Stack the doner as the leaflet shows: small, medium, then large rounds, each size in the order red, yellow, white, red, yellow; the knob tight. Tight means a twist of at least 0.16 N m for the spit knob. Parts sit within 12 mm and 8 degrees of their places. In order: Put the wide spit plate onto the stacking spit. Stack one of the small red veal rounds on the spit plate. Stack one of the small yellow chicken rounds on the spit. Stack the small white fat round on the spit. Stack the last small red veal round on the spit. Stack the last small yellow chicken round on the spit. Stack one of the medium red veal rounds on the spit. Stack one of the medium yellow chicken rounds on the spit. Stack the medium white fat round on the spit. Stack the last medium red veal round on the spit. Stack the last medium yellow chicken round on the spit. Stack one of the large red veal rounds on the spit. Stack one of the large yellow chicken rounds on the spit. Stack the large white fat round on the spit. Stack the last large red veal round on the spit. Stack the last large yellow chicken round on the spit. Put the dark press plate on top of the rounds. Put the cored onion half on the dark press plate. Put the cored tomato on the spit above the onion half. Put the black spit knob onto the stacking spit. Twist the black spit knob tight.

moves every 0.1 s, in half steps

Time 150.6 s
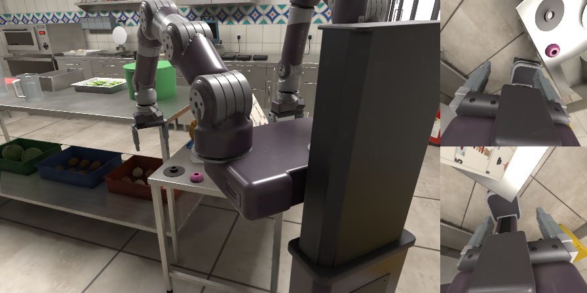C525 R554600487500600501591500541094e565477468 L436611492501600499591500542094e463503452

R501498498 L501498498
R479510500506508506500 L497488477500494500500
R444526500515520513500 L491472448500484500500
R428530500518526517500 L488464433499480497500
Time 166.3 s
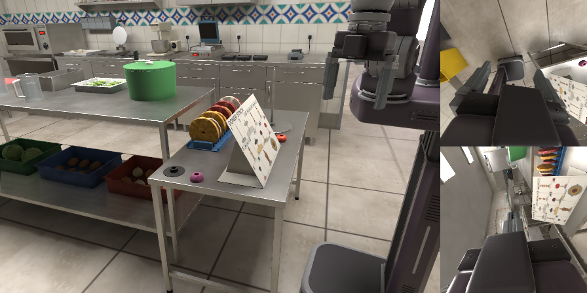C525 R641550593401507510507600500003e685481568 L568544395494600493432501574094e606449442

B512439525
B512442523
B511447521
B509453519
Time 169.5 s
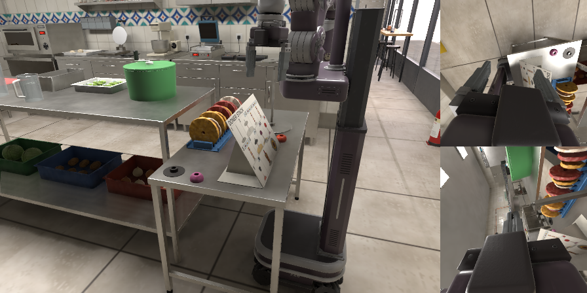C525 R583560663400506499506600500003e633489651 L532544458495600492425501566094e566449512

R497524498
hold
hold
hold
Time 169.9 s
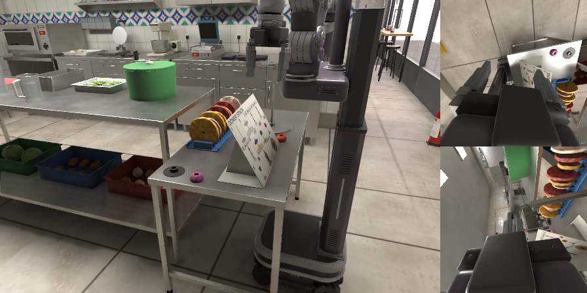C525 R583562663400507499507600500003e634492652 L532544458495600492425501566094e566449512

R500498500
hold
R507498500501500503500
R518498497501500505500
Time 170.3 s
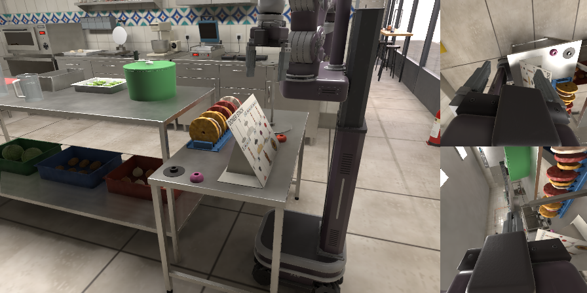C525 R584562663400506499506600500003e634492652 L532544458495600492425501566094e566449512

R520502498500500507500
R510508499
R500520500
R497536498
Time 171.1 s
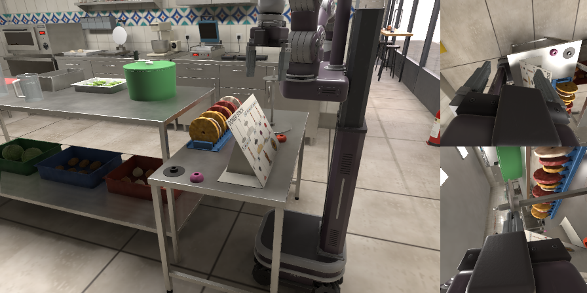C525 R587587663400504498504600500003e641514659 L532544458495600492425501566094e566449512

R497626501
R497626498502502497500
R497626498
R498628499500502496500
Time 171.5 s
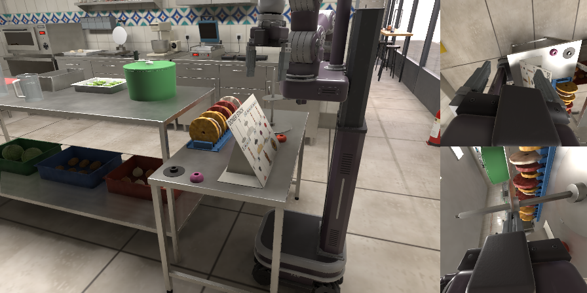C525 R587615663400505498505600500003e643541661 L532544458495600492425501566094e566449512

R498624499
R497620498
R497602498499500497500
R497576498
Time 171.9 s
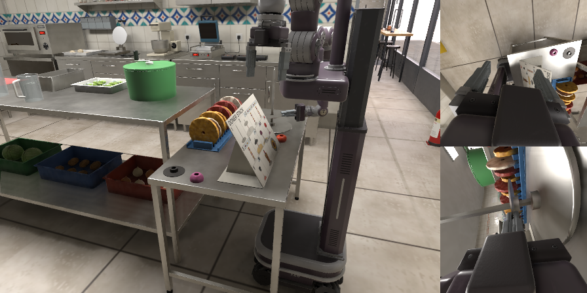C525 R587639663400507498507600500003e640566657 L532544458495600492425501566094e566449512

R498546499500502496513e487542483
R498520499e492518491
R499504502e496506495
R499500502
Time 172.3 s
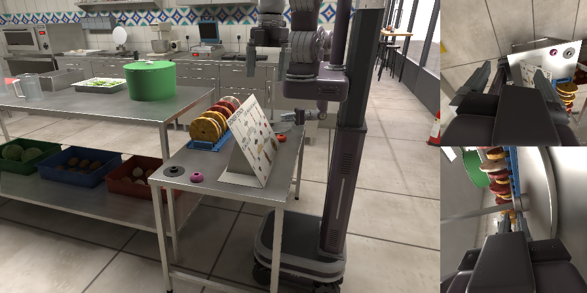C525 R586644663400509499509600500016e638572654 L532544458495600492425501566094e566449512

hold
hold
hold
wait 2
R526496499
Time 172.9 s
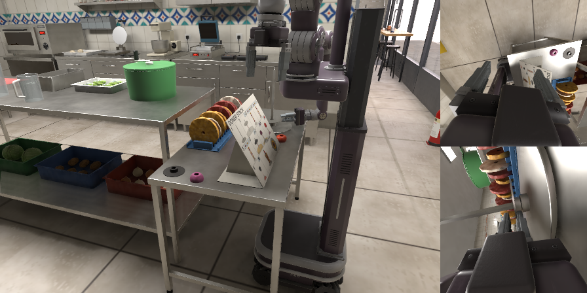C525 R587644663400509499509600500016e638572654 L532544458495600492425501566094e566449512

R550492506503498499500
R551484532517494494500
R528476560533488487500
R477476579542484483500
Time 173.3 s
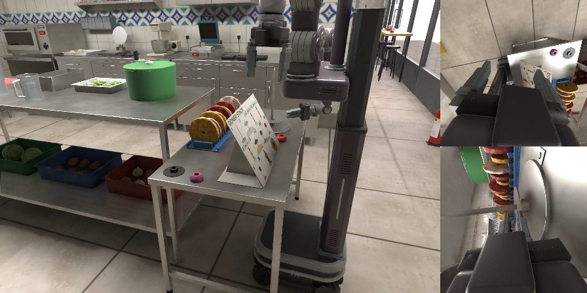C525 R595640672401516495515597518016e641567657 L532544458494600492425501566094e566449512

R429478583546484480500
R402478577546484480500
R392474567544486479500
R387470555541488477500e402424533 Le500502500
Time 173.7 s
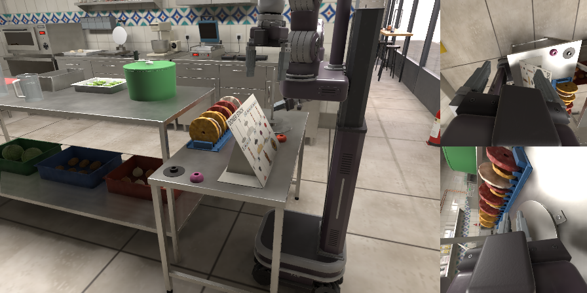C525 R573635689406534491525582551016e624553670 L532544459495600492425501566094e566449512

R386464545538490478503
R387458536536490477500
R386454529536490474500
R386450517534492473500
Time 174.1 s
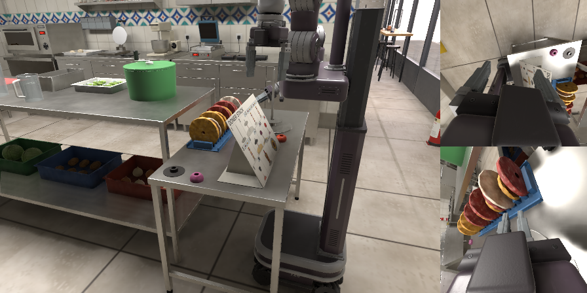C525 R548626697415552496533560573019e602535673 L532544458495600492425501566094e566449512

R389446505532494472500
R393442485530494471500
R403442460527494469500e418410427 Le500500500
R416448430522496469500
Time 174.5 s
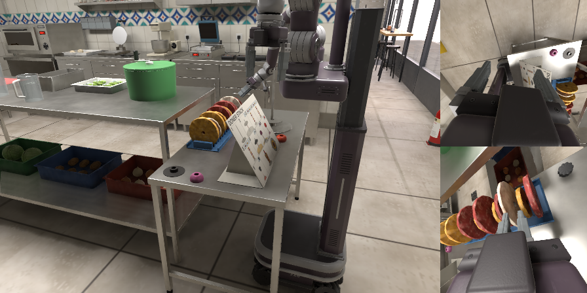C525 R525614691429570506541534585019e582514662 L532544458495600492425501566094e566449512

R431460407520498470500
R442474393516496472500
R449488385512494472500
R451496381507494472500
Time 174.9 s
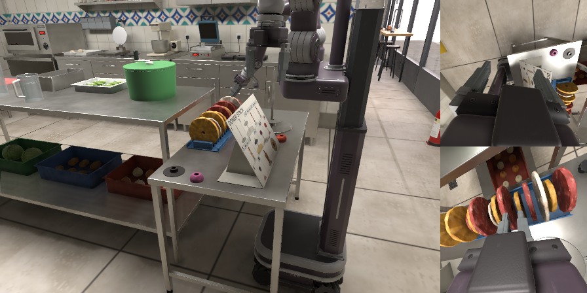C525 R512609667446583513544515588019e571502640 L532544458495600492425501566094e566449512

R452498380504494472500
R451500381501492470500
R451502386496490470500
R464504422496490479500
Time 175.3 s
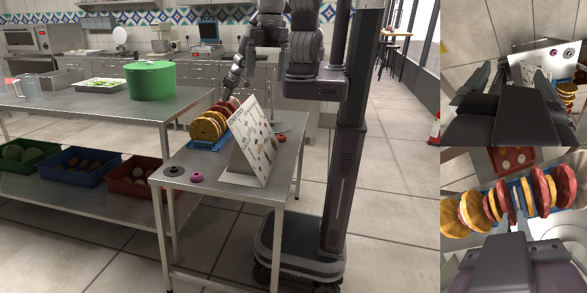C525 R501609642464592511542505591019e557497626 L532544458495600492425501566094e566449512

R482502459494494490500
R490502481494496494500
R494502483496496495500
R492502482499496495500
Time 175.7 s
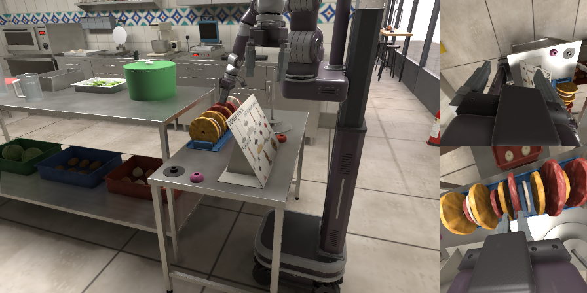C525 R499610637469595508539505592019e547494625 L532544458495600492425501566094e566449512

R490500481499496495500
R490500481499498495500
R490500481499498495500
R490500481497496494500
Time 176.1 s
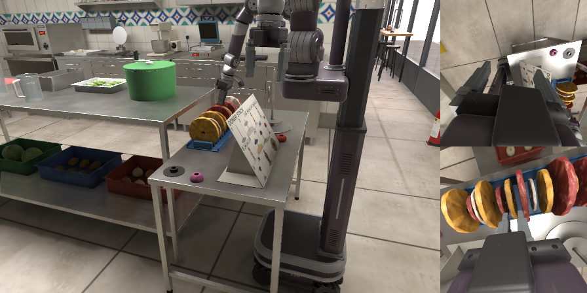C525 R496610632473596507537504593019e541492623 L531544458495600492425501566094e566449512

R489498482497496494500
R490500481499498495500
R487506471501496491500
R481510457502492485500e479520465 Le500500500
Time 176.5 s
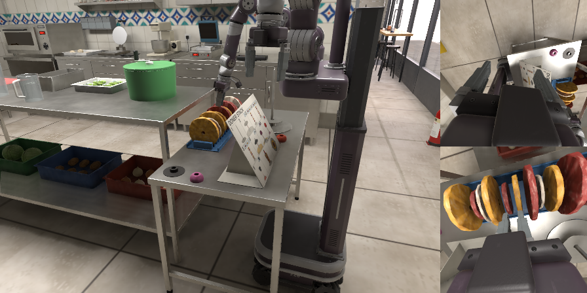C525 R495611628478597506536502593019e533491620 L531544458495600492425501566094e566448511

R481508461501492487500
R493502473498496492500
hold
hold
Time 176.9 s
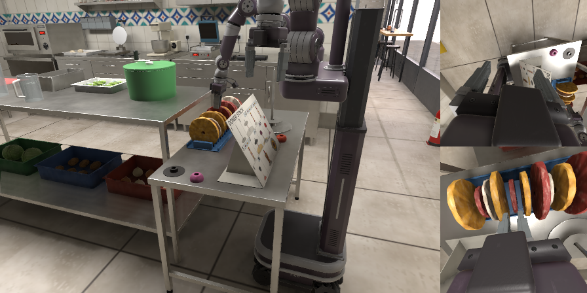C525 R492613622484599506533499594019e532494616 L531544458495600492425501566094e566449512

hold
hold
hold
R502498504
R504498505
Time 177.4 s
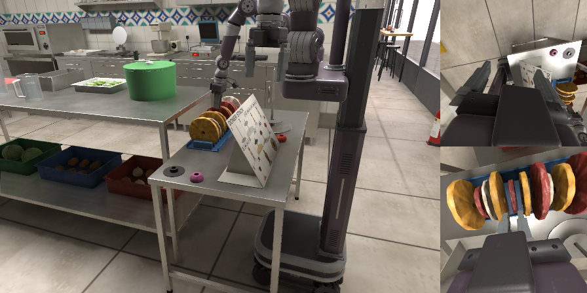C525 R492612623484599506533500594019e532494616 L531544458495600492425501566094e566449512

hold
hold
hold
R496510502
R493526505
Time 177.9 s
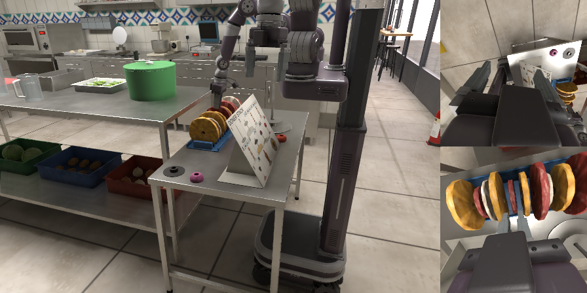C525 R492613623484599506533500594019e532495617 L531544458495600492425501566094e566449512

R491548504
R490562506
R490566506
R493562505
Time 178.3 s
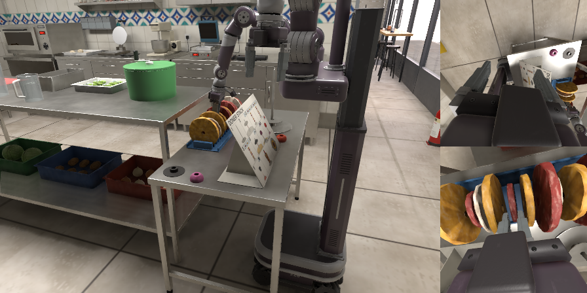C525 R489626624485599506533500594019e527507617 L531544458495600492425501566094e566449512

R495548504
R496532502
R499516502
R499506502499500502481
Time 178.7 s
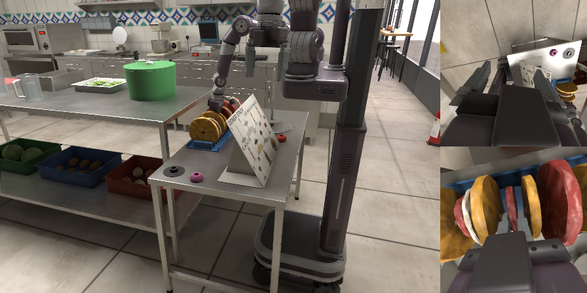C525 R488634624484599506533500594019e525514618 L531544458495600492425501566094e566449512

hold
R502500501
hold
R502494501
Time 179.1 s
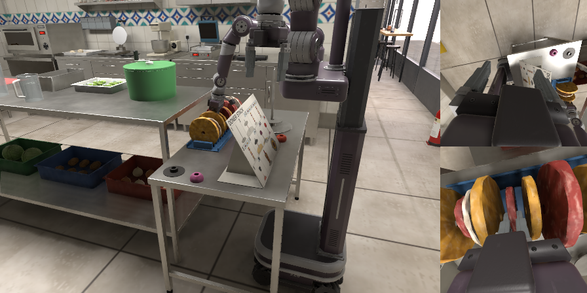C525 R488634625484599505533500594014e525515618 L531544458495600492425501566094e566449512

R502464501
R502426501
R502394501499500497500
R502376501
